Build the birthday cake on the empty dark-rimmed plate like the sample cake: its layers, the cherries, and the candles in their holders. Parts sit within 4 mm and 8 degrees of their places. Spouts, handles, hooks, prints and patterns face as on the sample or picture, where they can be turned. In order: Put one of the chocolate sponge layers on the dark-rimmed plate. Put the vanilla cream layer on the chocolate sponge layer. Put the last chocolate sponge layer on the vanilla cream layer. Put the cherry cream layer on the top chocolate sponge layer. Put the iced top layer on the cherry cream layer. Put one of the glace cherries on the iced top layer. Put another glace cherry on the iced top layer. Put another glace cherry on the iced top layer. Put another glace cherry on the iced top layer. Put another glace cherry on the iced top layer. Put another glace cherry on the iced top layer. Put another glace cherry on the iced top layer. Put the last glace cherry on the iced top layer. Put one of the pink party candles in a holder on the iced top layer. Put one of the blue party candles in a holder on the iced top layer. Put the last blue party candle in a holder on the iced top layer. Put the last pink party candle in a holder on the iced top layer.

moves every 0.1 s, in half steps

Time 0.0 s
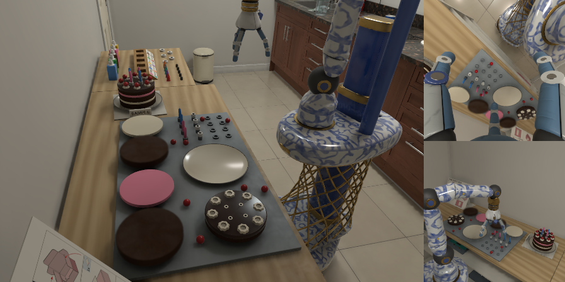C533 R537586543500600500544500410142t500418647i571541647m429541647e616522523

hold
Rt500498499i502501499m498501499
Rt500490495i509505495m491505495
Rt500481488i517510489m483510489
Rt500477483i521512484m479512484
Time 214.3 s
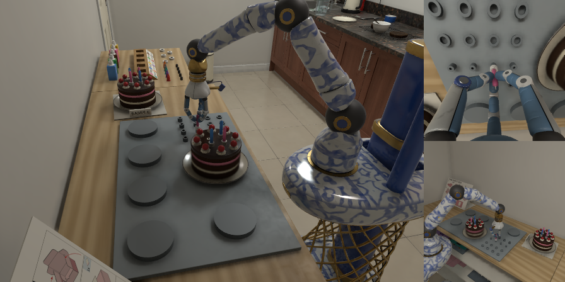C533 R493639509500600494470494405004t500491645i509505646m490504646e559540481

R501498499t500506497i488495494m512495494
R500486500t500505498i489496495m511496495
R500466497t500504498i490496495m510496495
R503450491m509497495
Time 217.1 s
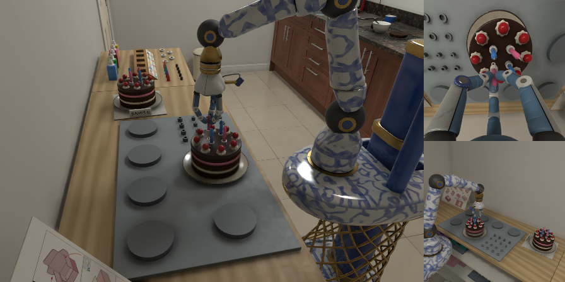C533 R503613461500600495469496405006t500490646i510505646m490505646e581525460

R500520500
R500518500
R500518500
R500516500
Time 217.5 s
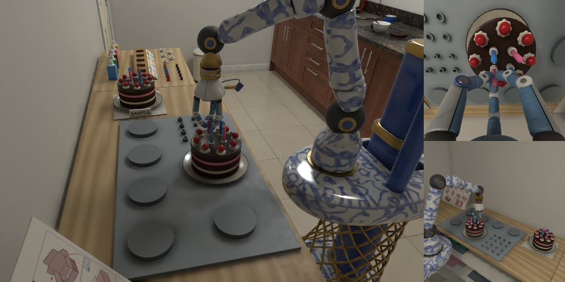C533 R503617461500600496469496405005t500490646i510505646m490505646e579525460

R500514500
R500510500
hold
hold
R500500500i494497497m506498498
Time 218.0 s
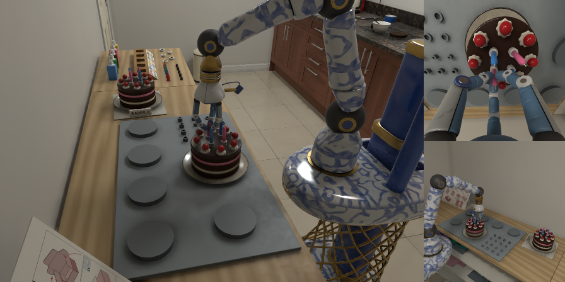C533 R503619461500600496469496405005t500490646i510505646m490505646e579526460

R500498500t500502499i495498497m505499498
R500498500t500501499i496499498m504499498
Rt500501500i497499499m503500499
Rt500501500i499499500m501500500
Rt500499500i500500499m499500500
Ri501500500m499500500
Rt500498500i501501500m498501500
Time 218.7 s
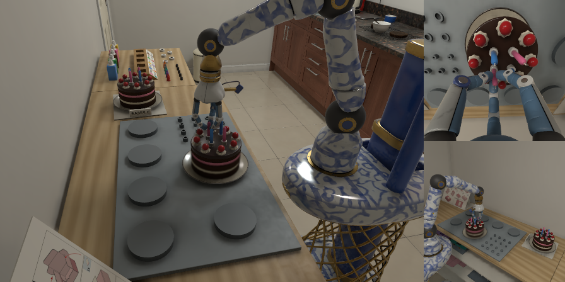C533 R503618461500600496469496405009t500488646i511505647m488505647e579526460

Rt500497500i502501500
Rt500496500i504503500m496503500
Rt500496500m497503500
Rt500497501
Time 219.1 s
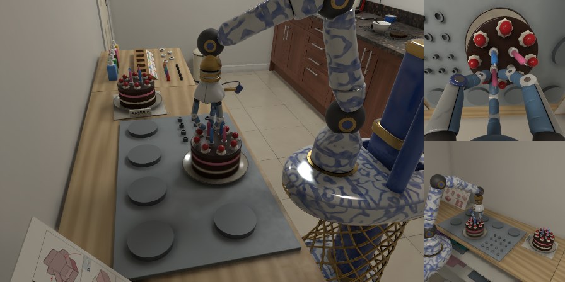C533 R503618461500600496469496405017t500484646i515508647m485508647e579526460

Rt500498501
hold
Rt500499500
hold
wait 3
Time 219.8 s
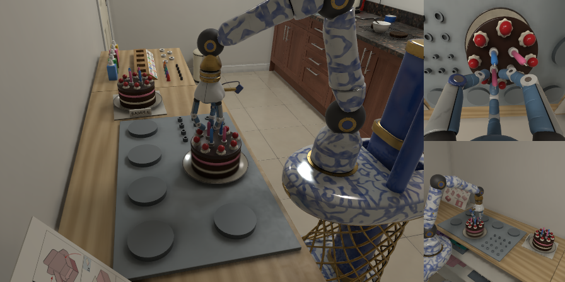C533 R503618461500600496469496405020t500482647i515508647m484509647e579526460

hold
hold
hold
R500488500
R500474500t500497500i502502500m498502500
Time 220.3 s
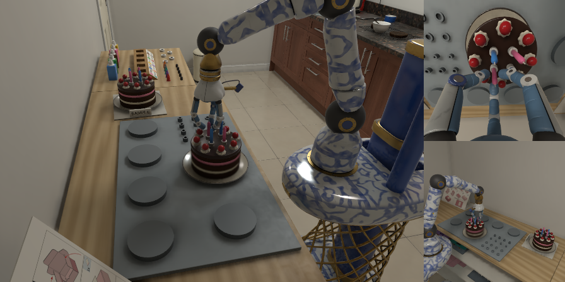C533 R502617461500600496469496405020t500482647i515508647m484509647e579525460

R503464500t500492500i507505500m493504500
R504460498t500487500i512507500m489507500
R511462500t500484500i515508500m486508500
R518468498503500500500t500483500i516509500m484509500
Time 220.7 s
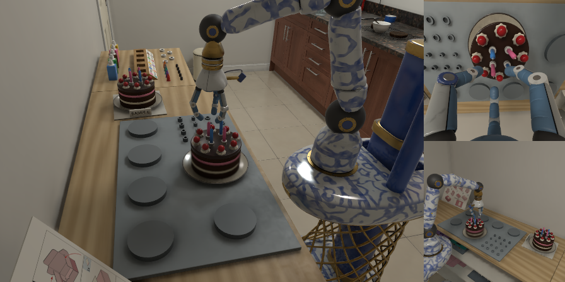C533 R504608461499600496469496405050t500466647i528516647m472516647e583524460

R521472498t500483500i516509500m484509500
R523474497t500483500i516509500m484510500
R524474498501500499500t500484500i515509500m485509500
R525474496t500490500i510506500
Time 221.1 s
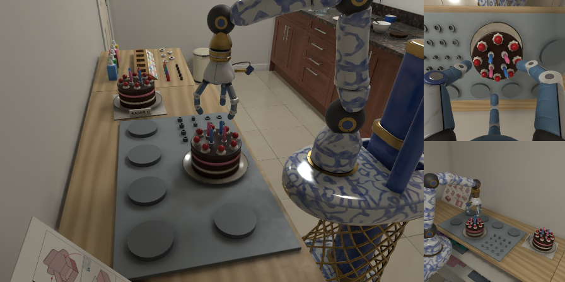C533 R510602460499600498469498405094t500445647i547527647m453527647e589523458

R525474496503498500500
R525476496
R527476495501500499500
R527478495
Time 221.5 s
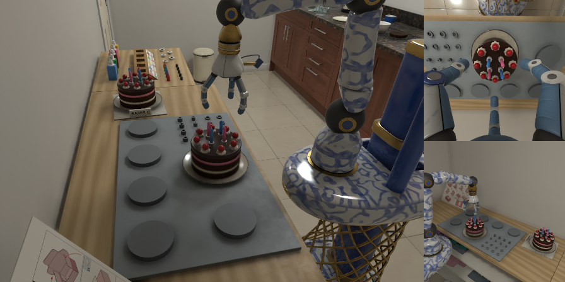C533 R515597459500600499469499405100t500442647i550529647m450529647e596522456

R521482498501500499500
R517486500
hold
hold
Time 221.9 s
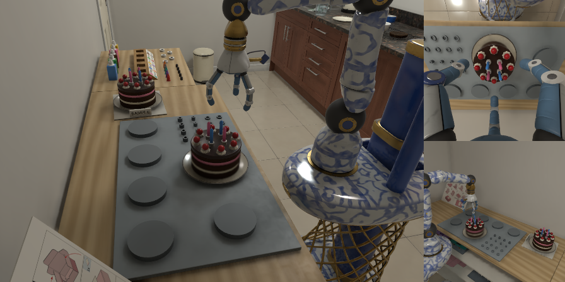C533 R518595459500600500469500405100t500442647i550529647m450529647e600522456

hold
hold
hold
hold
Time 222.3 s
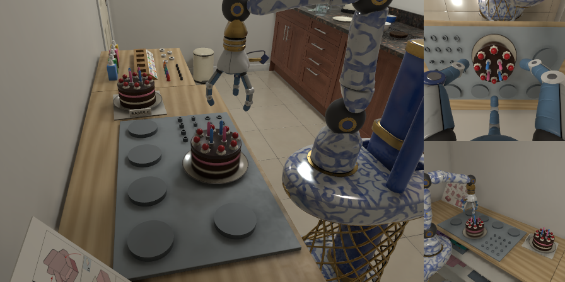C533 R518595459500600500469500405100t500442647i550529647m450529647e599522456

hold
hold
hold
hold
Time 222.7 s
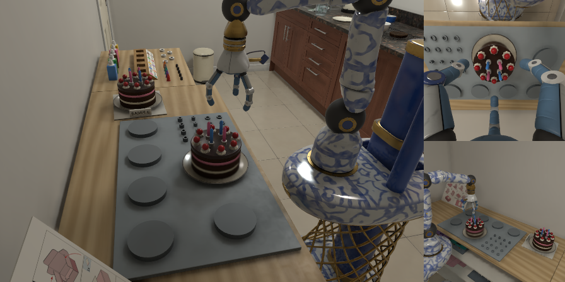C533 R518595459500600500469500405100t500442647i550529647m450529647e599522456

hold
hold
R500498500
done
